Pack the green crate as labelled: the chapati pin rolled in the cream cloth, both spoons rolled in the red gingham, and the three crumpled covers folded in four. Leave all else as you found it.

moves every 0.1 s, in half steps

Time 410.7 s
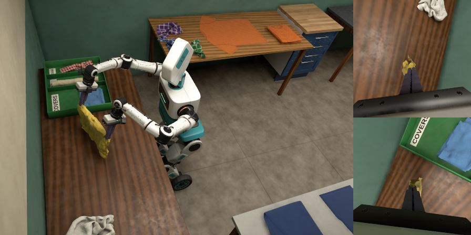C548 R384849569471593477572537559002e448808642 L436848506471593476428463441002e519803485

hold
hold
hold
hold
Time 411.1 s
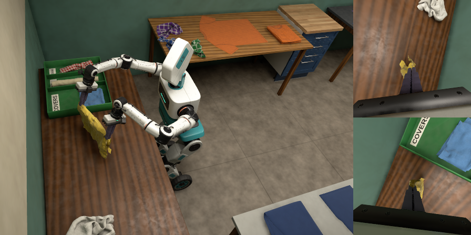C548 R384849569471593477572537559002e448808642 L436848506471593476428463441002e519803485

hold
hold
hold
hold
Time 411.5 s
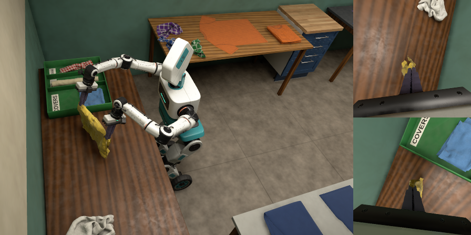C548 R384849569471593477572537559002e448808642 L436848506471593476428463441002e519803485

hold
hold
hold
hold
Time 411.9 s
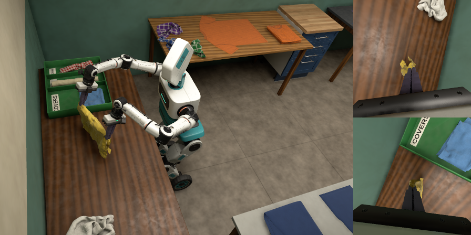C548 R384849569471593477572537559002e448808642 L436848506471593476428463441002e519803485

hold
hold
hold
hold
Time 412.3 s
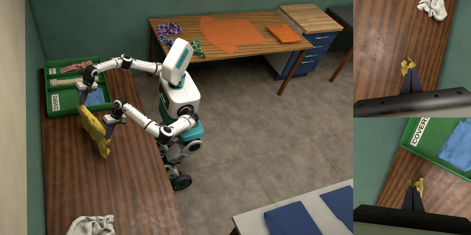C548 R384849569471593477572537559002e448808642 L436848506471593476428463441002e519803485

hold
hold
hold
hold
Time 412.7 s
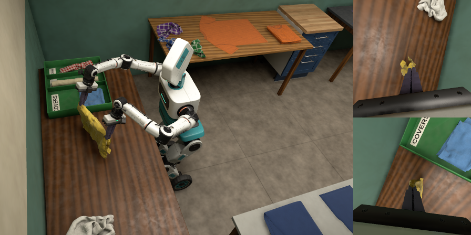C548 R384849569471593477572537559002e448808642 L436848506471593476428463441002e519803485

R499516498498500501500 L500518500499500502500
R499534498497500503500e491510526 L500534500497500503500e506508492
R500542500497500503500 L499540498497500503500e506508492
R501538502497500503500 L500538500497500503500
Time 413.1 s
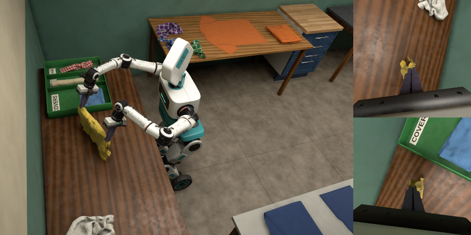C548 R384856569469592475571540558002e447810646 L436856506469592475429460442002e520805483

R500538500497500503500 L500540500497500503500
R500538500497500503500 L501538502497500503500
R506530505 L506530506499500502500
R512522511 L511522509
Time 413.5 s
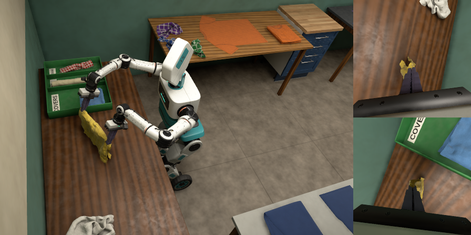C548 R385863570467591473570542558002e445814651 L437863507468591473430458442002e520808482

R514518512 L514518510
R516518512 L514518512
R516518512 L514518512
R517520514 L517518514
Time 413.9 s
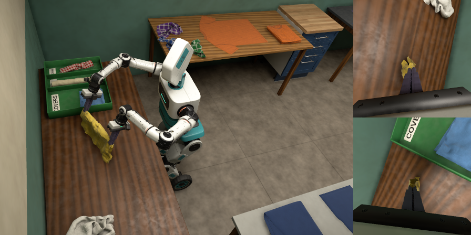C548 R389867573467591473570542557002e444816656 L440867509468591473430458442002e521810481

R522524518 L522522518
R528528525 L528526523
R531528526e502506541 L533528526
R533528526e504502541 L533530527
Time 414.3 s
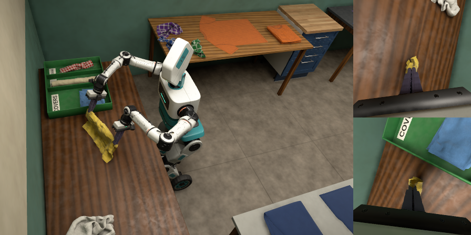C548 R395873578467591473570542557002e444818664 L447873514467591473430457442002e522811479

R533528526 L533530526
R532528528 L533530526
R532528528 L533530526
R533530526 L531528526e498502501
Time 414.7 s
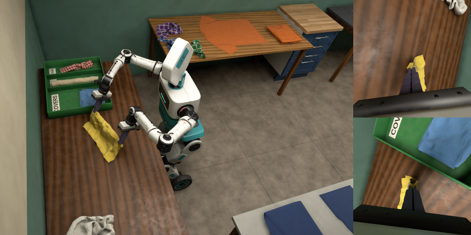C548 R402880584467591473570542557002e446820673 L454880520467591473430458442002e522813479

R531530526 L531528526e495500504
R531528526 L531528526
R530528524 L531528526
R530528524 L530528524
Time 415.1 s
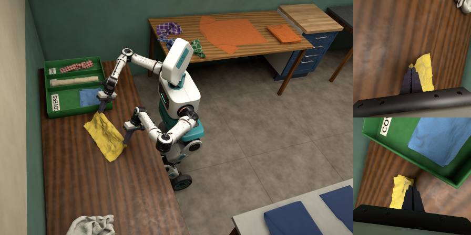C548 R409886589467591473570542557002e447823680 L461886526467591473430458442002e520814479

R530528524 L530528524
R530528524 L530528524
R530528524 L528528525
R528526525e511506528 L528526525
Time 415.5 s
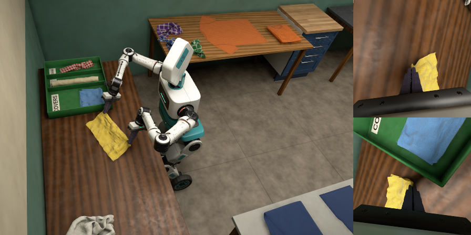C548 R416892595467591473570542557002e449825686 L468892532467591473430458442002e517817481

R525522522e510504524 L525520522
R520514517e508504519 L522514516
R520514517e507506517 L519514515
R519512515e507506517 L519514515
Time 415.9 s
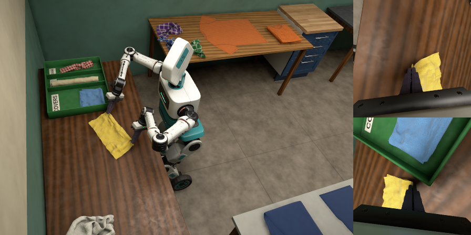C548 R421896599467591473570542557002e451827691 L473896535467591473430458442002e514818483

R519512515e508500514 L520512517
R519514515e508504514 L520512517e486506510
R517512516 L519512515e486500510
R517512516 L517512514
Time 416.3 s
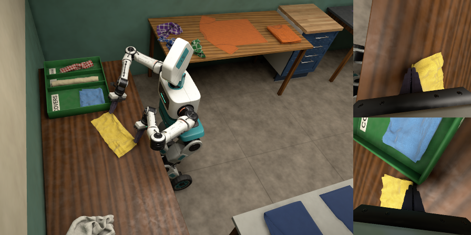C548 R425899602467591473570542557002e453828694 L477899539467591473430458442002e511819485

R511508509 L511508509
hold
R500500500
R500500500
R500500500500500500510 L500502500500500500510
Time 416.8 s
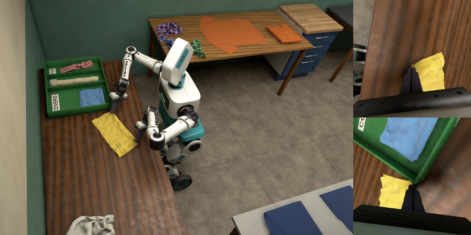C548 R426899603467591473570542558002e453828695 L478899540468591473430458442002e510820486

R505504503 L503504503
R511504507500500500518 L509504508500500500518
R517500514503500497500 L517498514503500497500
R520490519508500491503 L522490518508500491515
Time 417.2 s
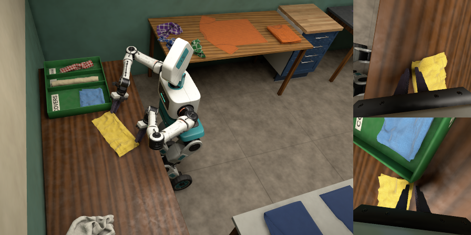C548 R429900605469592475571540558023e454828696 L481899542469592475429460442023e509820486

R517476514509500489500 L517478516509500489500
R511466509509500489503 L511468509509500489503
R509464508509500489500 L508464506509500489500
R508466506508500491500 L508466506508500491500
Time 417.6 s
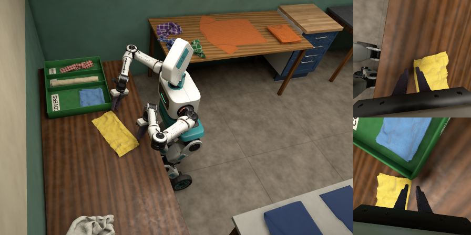C548 R431892608477595481574530561026e454824695 L483892544477596481426471439026e513817484

R505480503505500494500 L504480505505500494500
L501492502
hold
hold
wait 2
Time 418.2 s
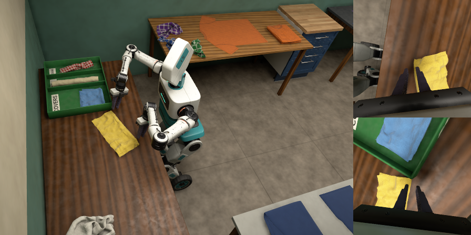C548 R432891608478596482574528561026e453823694 L484890544479596483426473439026e514816483

R506494492501514496503 L481496493501514496503
R514488485502530493507e486480467 L463490488503528491507
R517488480504534493500 L458488486505534488500
R517488480503534491510 L460488487503534489510
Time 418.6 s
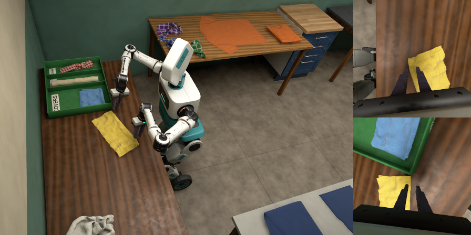C548 R434889605480597488585524547026e451820688 L477889542482598488415479452033e517817481

R517486480503534491500 L459486488503534489500
R517486480503532491503 L459486488503534489503
R517486480501532491500 L459488488503534489500e495498504
R518488482501534491503 L460488487503534489503e492496507
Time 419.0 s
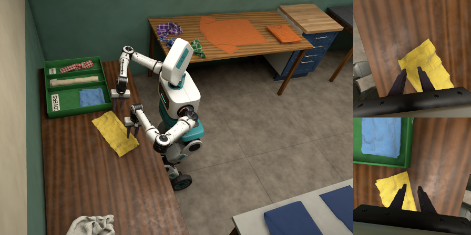C548 R438886601485599494596516524039e448817680 L468886540489599494404488476039e517817481

R518488482503534491500 L460486487503534491500
R517488480503532491503 L460486487505534490503
R517486480501532491500 L460488487503534489500
R517488480502534493500 L459488488503534489500
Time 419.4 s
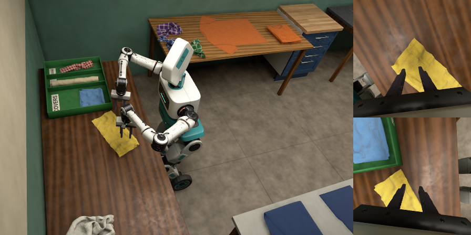C548 R442883596491600499600509499045e446815672 L459883537498600499400498501045e513818483

R515496474501532496500 L455494497501532496500
R513502467497532497503e497492470 L454502506500532500503
R512506465495532497500e498492473 L454506512500532500500
R512506465496532499500 L452506513499532502500
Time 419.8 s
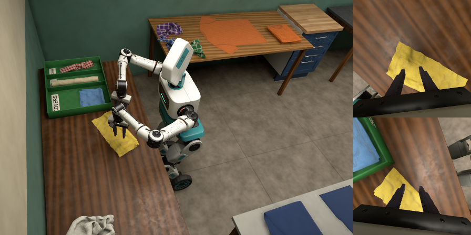C548 R445883590494600500596506473048e446813665 L449882537501600500404501526048e506819489

R512506465496532499500 L451506511499532502500
R514506464496530499503 L451506511501532502503
R512506465496530499500 L452506513501532502500
R512504465496532499500 L452506513501532502500
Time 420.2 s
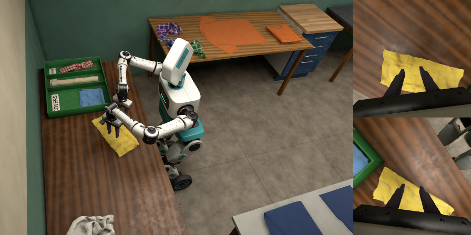C548 R448884582494600498587504451051e445813657 L438884540500600500413500549051e500821497

R512504465496532499500 L451504511500532500500
R512506465495532497503 L451506511498532501503e476496543
R512506465495532497500 L452506513499532502500e474498546
R511506467496530499500 L454504512501530502500
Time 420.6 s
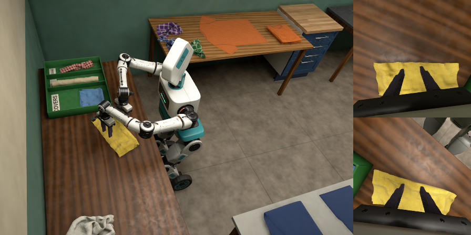C548 R451885574495600496572501430054e445814651 L427885543501600500428501569054e493821507

R507504481496518501500 L473502506501518502500
hold
R500500500 L500500500
hold
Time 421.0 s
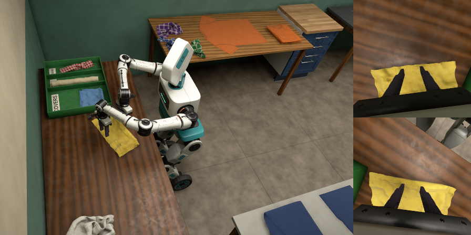C548 R452886571494600495566500425054e445814649 L424885544500600500434500575054e491822511

R499502498 L500504500500500500500
R498520492 L507522508
R496538487499502502500e498512488 L513540517500502500500
R497546484497502503500e498514488 L516548518
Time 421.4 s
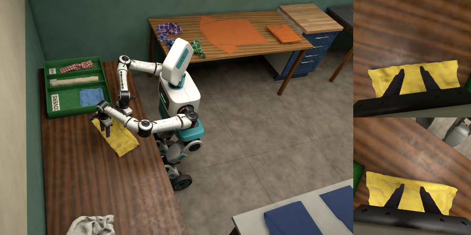C548 R451890570494600495565500424054e445815647 L425890546500600500434500575054e492824510

R497546484497502503500 L516548518500502500500
R498544492 L510544512
R499536498 L502536501
R500524500 L500524500
